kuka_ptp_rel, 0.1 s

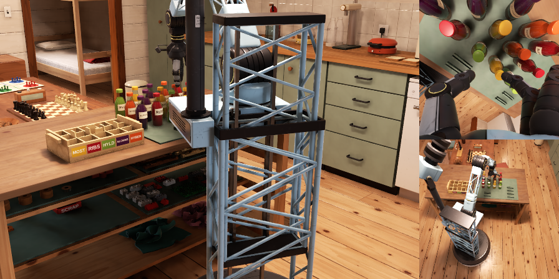R joints -6 35 -1 99 -3 43 31, 763 54 1010, 8 -4 -100, 91 -40 8, 57, tips 0 -43 176, 30 123 158, 0 37 178, -30 121 161. Torso joints 543. Base. Camera -1354 562 1464, 90 -28 -33, -30 -96 0

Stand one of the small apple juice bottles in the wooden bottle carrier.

PTP_REL {A1 0.98, A2 0.45, A3 0.21, A4 -0.85, A5 0.02, A6 0.36, A7 -1.48}
GRIP(52.3)
